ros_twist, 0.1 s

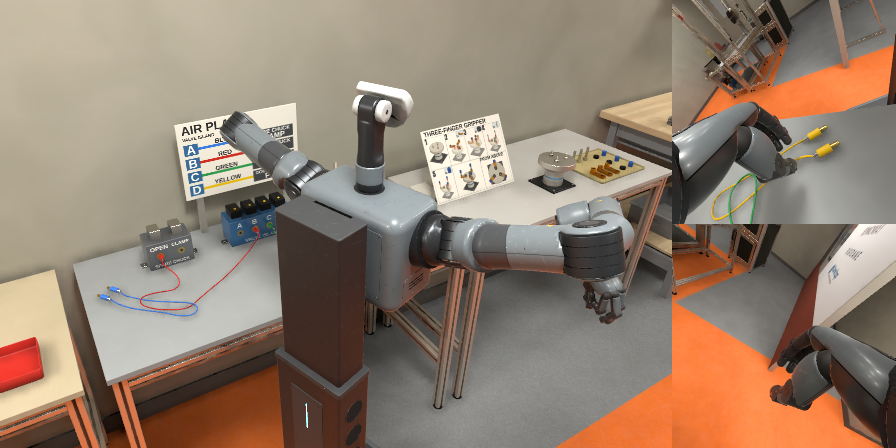R 325 -467 253, 5 -1 -100, -36 -93 -1, 30, tips 17 23 123, 26 70 124, 6 70 124, -13 40 66. L 335 296 72, -3 -1 -100, -29 96 0, 22, tips 17 -28 124, 25 -66 125, 6 -66 125, -13 -40 67. Base. Camera -799 -661 1075, 64 57 -52, 67 -75 0

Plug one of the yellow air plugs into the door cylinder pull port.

right_twist: {linear: {x: 0.000, y: 0.000, z: 0.000}, angular: {x: 0.00, y: 0.00, z: 0.00}}
right_gripper: {position: 0.030}
right_thumb: {thumb_x: 0.000, thumb_y: 0.000, thumb_z: 0.000}
right_index: {index_x: 0.000, index_y: 0.000, index_z: 0.000}
right_middle: {middle_x: 0.000, middle_y: 0.000, middle_z: 0.000}
right_ring: {ring_x: 0.000, ring_y: 0.000, ring_z: 0.000}
left_twist: {linear: {x: -0.018, y: -0.007, z: -0.027}, angular: {x: 0.00, y: 0.00, z: 0.07}}
left_gripper: {position: 0.022}
left_thumb: {thumb_x: 0.000, thumb_y: 0.000, thumb_z: 0.000}
left_index: {index_x: 0.000, index_y: 0.000, index_z: 0.000}
left_middle: {middle_x: 0.000, middle_y: 0.000, middle_z: 0.000}
left_ring: {ring_x: 0.000, ring_y: 0.000, ring_z: 0.000}
cmd_vel: {linear: {x: 0.000, y: 0.000}, angular: {z: 0.00}}
